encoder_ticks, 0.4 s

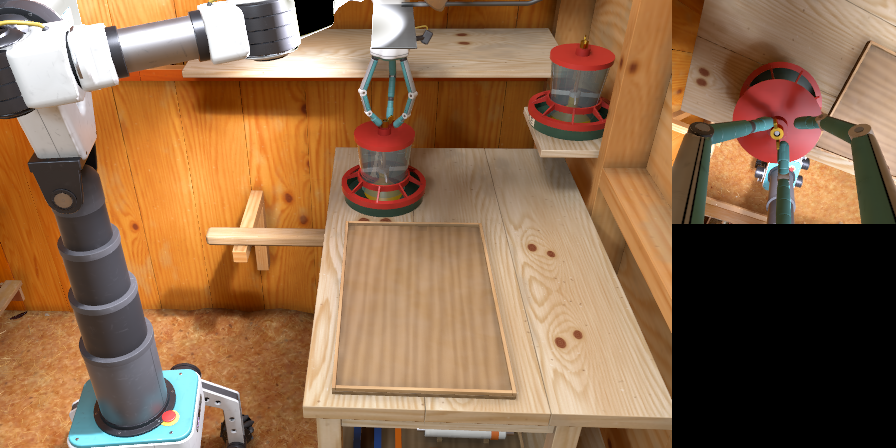R joints 95 -7 -97 59 98 -86 170, 637 160 198, 0 0 -100, -25 -97 0, 29, tips 0 -21 199, 18 11 200, -18 10 199. Torso joints 451. Base. Camera 449 -1154 840, 4 82 -57, 100 -7 -2
3133,1966,944,2720,3166,1067,3983,29,0,-21,199,18,11,200,-18,10,199,451,0,0,2048

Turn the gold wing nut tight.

3129,1959,972,2707,3148,1048,3659,29,0,-21,199,18,11,199,-19,9,200,451,0,0,2048
